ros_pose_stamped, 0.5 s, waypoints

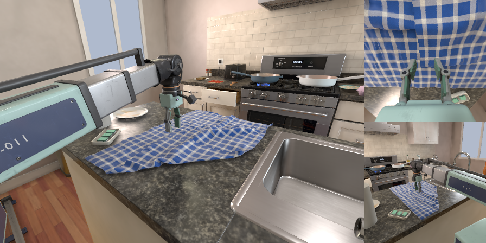R 654 174 972, 0 0 -100, -98 -22 0, 42. Base. Camera 283 -311 1232, 61 70 -37, 75 -66 -3
pose: {position: {x: 0.6538, y: 0.1744, z: 0.9717}, orientation: {x: 0.780, y: -0.626, z: 0.001, w: 0.000}}
gripper: {position: 0.0424}
base: {forward: 0.0000, left: 0.0000, turn_left: 0.000}

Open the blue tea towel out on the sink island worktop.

pose: {position: {x: 0.6551, y: 0.1759, z: 0.9269}, orientation: {x: 0.780, y: -0.626, z: 0.001, w: 0.000}}
